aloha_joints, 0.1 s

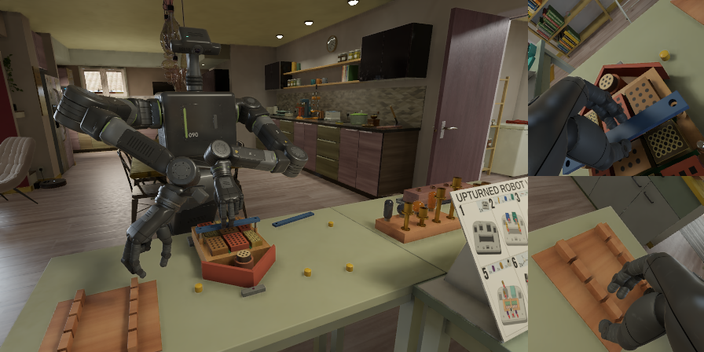R joints 98 30 -124 85 -109 86 -45, 527 -283 102, -1 0 -100, 24 -97 0, 35, tips 15 22 124, 24 72 125, 7 72 125, -10 40 66, -21 39 60. L joints 56 11 -79 110 21 -99 80, 396 -54 104, 1 -1 -100, -100 8 -1, 18, tips 15 -28 124, 24 -60 126, 6 -61 125, -10 -42 56, -22 -42 51. Torso joints 357. Base. Camera 1147 -336 462, -84 47 -26, 49 87 -1
[0.983, 0.198, -1.386, 1.926, 0.365, -1.724, 1.394, 0.19, 0.015, -0.028, 0.124, 0.024, -0.060, 0.126, 0.006, -0.061, 0.125, -0.010, -0.042, 0.056, -0.022, -0.042, 0.051, 1.705, 0.529, -2.166, 1.485, -1.903, 1.494, -0.787, 0.37, 0.015, 0.022, 0.124, 0.024, 0.072, 0.125, 0.007, 0.072, 0.125, -0.010, 0.040, 0.066, -0.021, 0.039, 0.060, 0.357, 0.000, 0.000, 0.000]

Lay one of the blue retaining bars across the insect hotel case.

[0.979, 0.199, -1.388, 1.924, 0.361, -1.719, 1.394, 0.03, 0.017, -0.046, 0.119, 0.022, -0.050, 0.122, 0.005, -0.054, 0.122, -0.011, -0.042, 0.056, -0.022, -0.042, 0.050, 1.705, 0.529, -2.166, 1.485, -1.903, 1.494, -0.787, 0.37, 0.015, 0.023, 0.124, 0.024, 0.072, 0.125, 0.007, 0.072, 0.125, -0.010, 0.040, 0.066, -0.021, 0.039, 0.060, 0.357, 0.000, 0.000, 0.000]
